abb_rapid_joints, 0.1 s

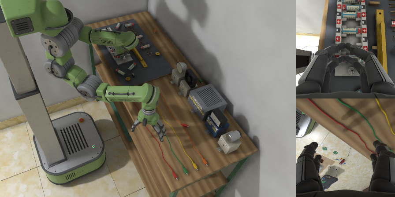R joints 52 -13 62 69 116 148 117, 331 -540 91, 0 -11 -99, 63 -77 9, 126, tips 18 -74 147, 18 74 147, -18 74 147, -18 -74 147. L joints -39 -5 71 28 80 158 -38, 441 59 64, 0 60 -80, 100 1 0, 0, tips 18 5 147, 18 -7 147, -18 -7 146, -18 6 146. Torso joints 742. Base. Camera -49 -1109 1206, 33 52 -78, 88 -47 6
T_ROB_R: MoveAbsJ [51.6,-13.0,61.8,69.2,115.9,147.8,117.3], vmax, fine, tool0;
T_ROB_R: g_MoveTo 126.1;
T_ROB_R: Set_thumb [18.4,-73.8,146.7];
T_ROB_R: Set_index [18.4,73.7,146.7];
T_ROB_R: Set_middle [-18.4,73.6,146.7];
T_ROB_R: Set_ring [-18.4,-73.7,146.7];
T_ROB_L: MoveAbsJ [-38.7,-4.6,70.9,28.4,80.2,157.5,-38.0], vmax, fine, tool0;
T_ROB_L: g_MoveTo 0.0;
T_ROB_L: Set_thumb [18.4,5.2,147.4];
T_ROB_L: Set_index [18.4,-6.9,147.2];
T_ROB_L: Set_middle [-18.4,-7.2,146.3];
T_ROB_L: Set_ring [-18.4,5.7,146.4];
Set_torso [742.0];
Set_base [0.0,0.0,0.0];

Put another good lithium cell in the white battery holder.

T_ROB_L: MoveAbsJ [-38.7,-4.6,71.2,28.2,80.1,157.7,-38.2], vmax, fine, tool0;
T_ROB_L: g_MoveTo 0.1;
T_ROB_L: Set_thumb [18.4,0.7,145.5];
T_ROB_L: Set_index [18.4,-0.5,144.4];
T_ROB_L: Set_middle [-18.4,-2.6,144.4];
T_ROB_L: Set_ring [-18.4,1.6,144.7];
Set_base [0.2,-0.2,0.0];
